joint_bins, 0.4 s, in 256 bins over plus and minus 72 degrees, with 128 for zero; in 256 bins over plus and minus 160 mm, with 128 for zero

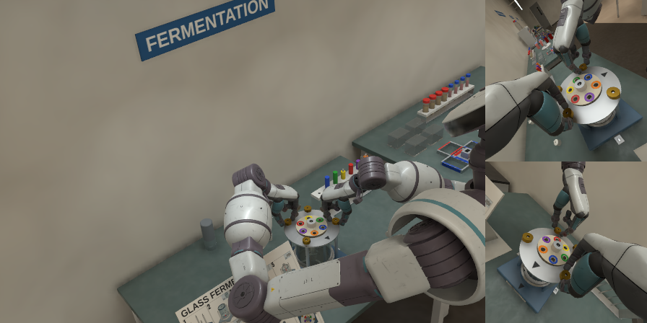R joints 41 31 -44 128 21 -92 39, 560 -38 211, 2 -1 -100, 96 29 2, 12, tips 20 35 153, 24 80 155, 9 54 82. L joints 64 34 -50 90 88 -80 -53, 677 80 213, -1 -1 -100, 8 100 -1, 11, tips 20 -36 153, 23 -81 154, 9 -54 84. Torso joints 543. Base. Camera -386 929 1378, 70 -46 -55, -61 -78 -12

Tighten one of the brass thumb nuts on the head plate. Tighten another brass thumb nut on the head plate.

139 140 125 115 184 155 61 28 128 126 128 128 130 127 128 128 128 113 132 137 151 79 141 206 27 129 131 128 128 127 129 128 128 128 128 128 128 128
